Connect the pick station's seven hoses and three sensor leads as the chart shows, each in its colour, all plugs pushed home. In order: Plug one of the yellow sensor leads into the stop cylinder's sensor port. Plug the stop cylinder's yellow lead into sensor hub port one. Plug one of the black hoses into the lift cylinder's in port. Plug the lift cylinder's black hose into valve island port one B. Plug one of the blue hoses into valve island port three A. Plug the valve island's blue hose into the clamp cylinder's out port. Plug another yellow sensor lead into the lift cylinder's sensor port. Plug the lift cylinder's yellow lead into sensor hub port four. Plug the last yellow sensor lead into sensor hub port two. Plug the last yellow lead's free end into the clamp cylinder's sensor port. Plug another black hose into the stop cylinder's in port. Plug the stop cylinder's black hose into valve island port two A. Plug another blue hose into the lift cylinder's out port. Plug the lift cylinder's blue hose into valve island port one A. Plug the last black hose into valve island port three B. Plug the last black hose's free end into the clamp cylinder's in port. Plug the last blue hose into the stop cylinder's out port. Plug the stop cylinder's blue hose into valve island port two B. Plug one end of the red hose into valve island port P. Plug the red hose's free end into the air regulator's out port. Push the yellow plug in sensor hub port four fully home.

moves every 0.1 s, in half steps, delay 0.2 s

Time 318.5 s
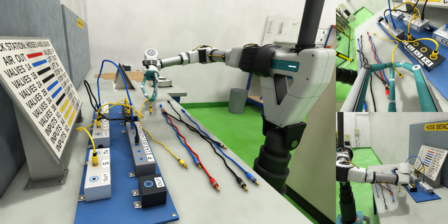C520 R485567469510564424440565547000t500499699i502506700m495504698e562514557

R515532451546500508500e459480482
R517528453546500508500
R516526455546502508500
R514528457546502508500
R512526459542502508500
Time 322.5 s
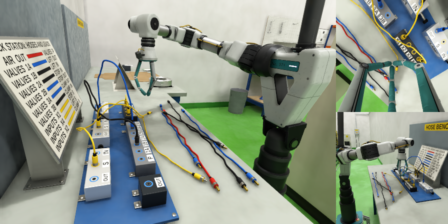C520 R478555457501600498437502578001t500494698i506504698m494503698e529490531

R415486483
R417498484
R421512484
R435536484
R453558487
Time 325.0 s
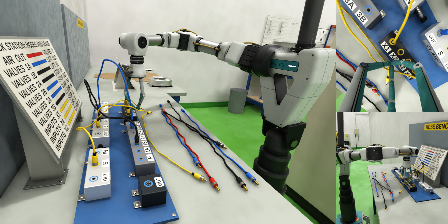C520 R469574456500600500437500578004t500492700i508504700m493504699e523495526

R542504498
R540502498e511500517
R522496497
R504488496
R486468499
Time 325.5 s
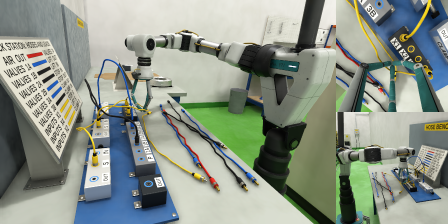C520 R476576456500600500437500578004t500492700i508504700m494505700e526496529

R480446501m497498500
R486416507m497498500
R497398514
R513404523m500501500
R525426527m501502500e525482523
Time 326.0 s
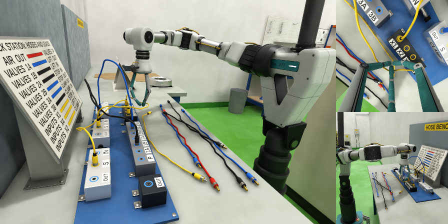C520 R474567456500600500437500578004t500492700i508504700m491503700e526493528

R523454521m502502500
hold
R508490504
hold
Rm498499501
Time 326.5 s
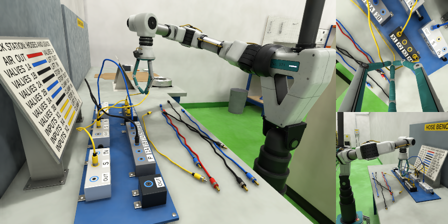C520 R477555460500600500437500578003t500492700i508504700m494505699e530490532

hold
hold
R500478496t500498500i502501500m495500500
R498456498500502500500t500492500i506504500m490504500
R498432508500510500500t500491500i508505500m486506500
R503422524500520500500m487505500
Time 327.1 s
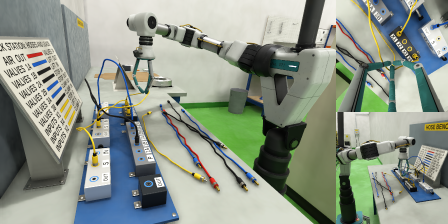C520 R476554461500600500437500578006t500490700i509505700m492505699e530489532

R515440551500540500500m489502500
R530466578502556500500t500499500
R543488594502568498500m487496501e559522565
R549502597502572498500m483495502e564526568
R544528576502560498500t500499500m478496504e553530555
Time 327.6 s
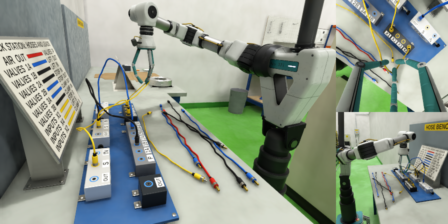C520 R477545469500600499456500590021t500482700i516509700m493513697e533488535

R537554550502544498500m471498506
R517588519502526500500m498501501
R502608496m509501499
R499610484t500501500m511501499
R501606480
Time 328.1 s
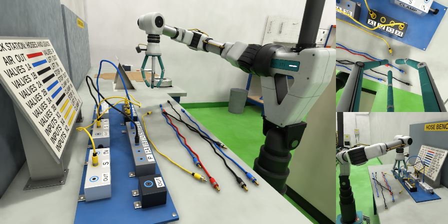C520 R483554481500600500488500599029t500481700i516509700m476508700e543494545

R499596478
R497582480500500500500
R497562482
R499544486
hold
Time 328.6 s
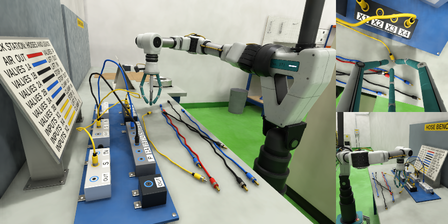C520 R482574477500600500489500599023t500482700i516509700m484509700e541499544

R502512496
R502502498
hold
hold
hold
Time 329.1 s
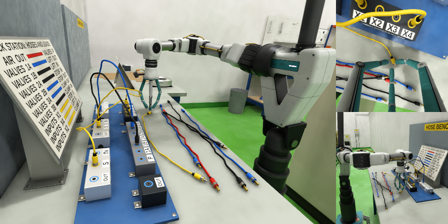C520 R482579476500600500489500599023t500482700i516509700m484509700e539500543

hold
hold
R500506496500508500500
R500514496500516500500e498500500
R498524494500520500500e496500498
R498528494500518500500
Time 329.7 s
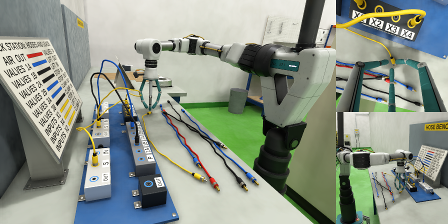C520 R481580476500600500491500600023t500482700i516509700m484509700e539501543

R500528494
R502526498
R502520498500502502500
R502514498
hold
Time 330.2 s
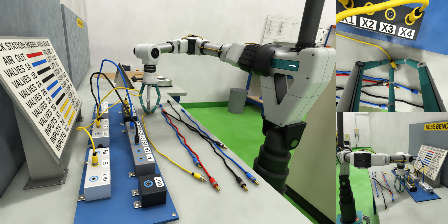C520 R481586475501600500500500600023t500482700i516509700m484509700e538501542

R502502498
hold
Rt500499500
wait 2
Rt500505500i496497500m504498500
hold
Rt500505500i496498500m504498500
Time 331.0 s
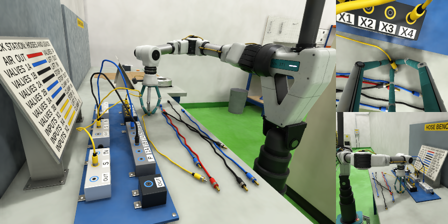C520 R481587475500600500500500600023t500482700i516509699m484509699e538501542

Rt500505500i500501500m501500500
Rt500505500
Rt500503498i495497498m505497498
Rt500507497i486491495m513492495
Rt500513494i478486491m519489492
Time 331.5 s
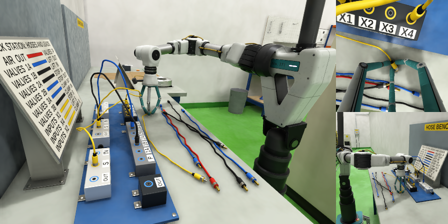C520 R481587475500600500500500600016t500489700i514509700m486508700e538501542

R502498496506500496500t500514494i477486490m518493493
R500496494521500487500t500513495i479486491m514499496
R499492490533500482500i480485492m513501497
R495490488541500476500t500511496i481484491
R497486488537500480500i481483491m514501496
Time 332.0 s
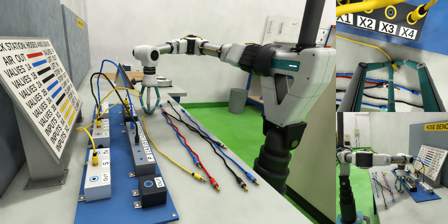C520 R481587475503600505500495600007t500493697i512509699m493501697e536501540

R500480492i479482490
R502470496506500498500t500512496i477486491m515493494
R506454502488500507500
R508444506477500515500e551496559
R508440508471500516500e564500572
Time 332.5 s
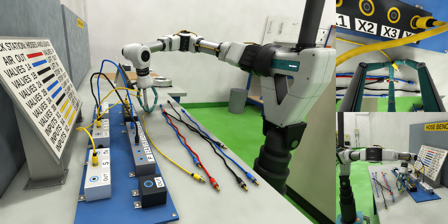C520 R481584475513597523499477597007t500493697i514509700m494501697e525496527

R508450506473500515500
R506468502
hold
R502492498498500502500
hold
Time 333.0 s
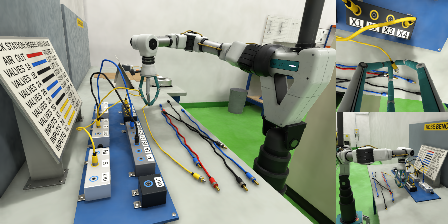C520 R481575475504600507500493600007t500493698i512510700m493500697e534496538

hold
R504486496494512504500
R508472492487526509500
R517454489479544517500
R523442485473556523500
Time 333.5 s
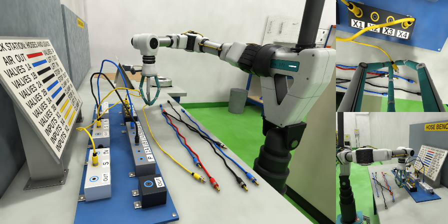C520 R481574475503600505503495600007t500493698i512510700m493500697e535496539

R521444479468564528500
R518452471468566534500
R510470460468564540500
R505484452471560547500
R499496446473558553500
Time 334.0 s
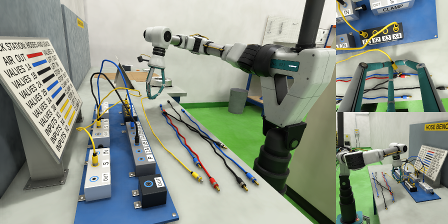C520 R483564470483598489540517590007t500493698i512510700m493500697e546500548

R495502444477554557500
R485510445477544563500
R475514449478532569500e494504496
R459520452478518575500e486508495
R442520453480508577500
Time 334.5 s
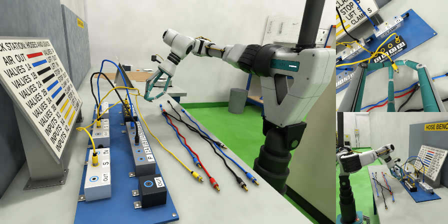C520 R479563461447584487557546568006t500493698i512510700m493500697e551503552

R428518454484500565500
R422516458489498549500
R428510468492498532500
R441508477495500520500
R465502488
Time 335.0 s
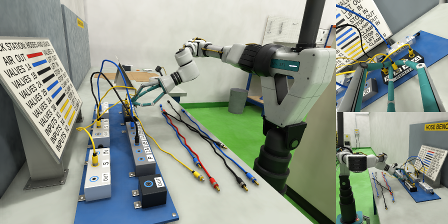C520 R463566451413547484531576557006t500493698i512510700m493500697e544504547

R484500493
hold
hold
R502498498
hold
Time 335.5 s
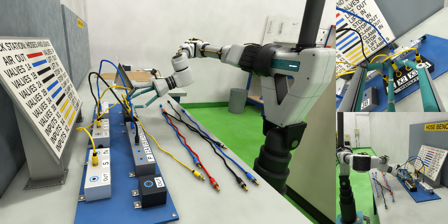C520 R457566449411541483526579555006t500493698i512510700m493500697e539505544

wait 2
R502502496504500500500e496496496
R500508494e490492491
R500510492506500502500e487496487
R500510494
hold
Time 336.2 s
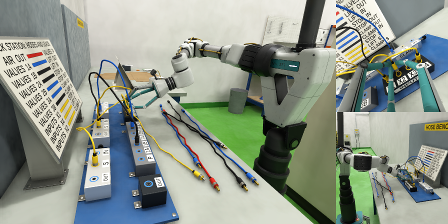C520 R456567449411542483526578556006t500493698i512510700m493500697e538504543

R502502496502500500500
hold
R502498498
hold
hold
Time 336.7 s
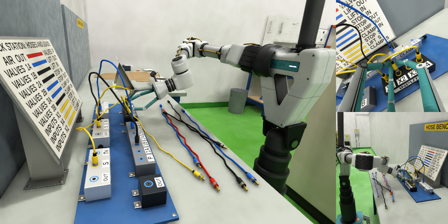C520 R456568448410541484526578558006t500493698i512510700m493500697e536504541

hold
R502500498
hold
R500502496
R500504496
hold
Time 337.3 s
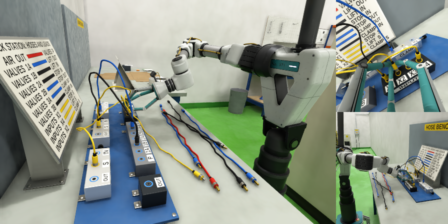C520 R456569448410542484526577558006t500493698i512510700m493500697e536504541

R500502498
R504500498
R508502500
R512502501
R512504501
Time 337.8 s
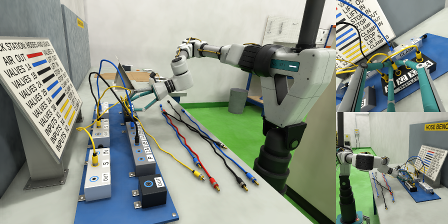C520 R456570448410541484526577558007t500493698i512510700m493500697e536504541

R510504501
hold
hold
R510500501501500490500t500515494i476485489m517495493
R514500501503500482500t500517494i475484489m519494492
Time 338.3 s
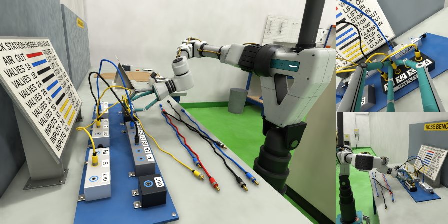C520 R457570448410541484525578558007t500492698i512508700m493499697e536505541

R518498501503500476500i475484488
R518498501505500476500
R514500501505500480500
hold
hold
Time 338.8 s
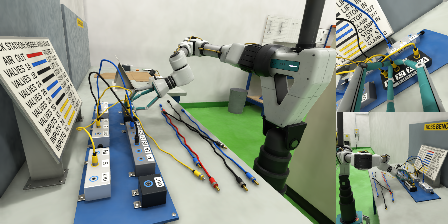C520 R459570449415551485533574559007t500491698i512508700m494498697e537503542

hold
R506504500
hold
R506506500t500521492i471483486m522493490
R506508500t500521491i470482485m523492489
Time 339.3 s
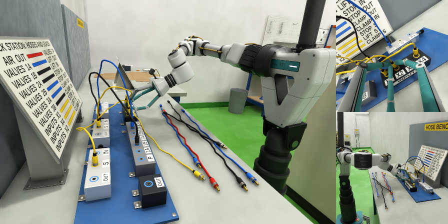C520 R459570449417554485536572560006t500492698i512508700m494498697e538502542

R506512500
R508514500500500496500
R508516502
R508518502
hold
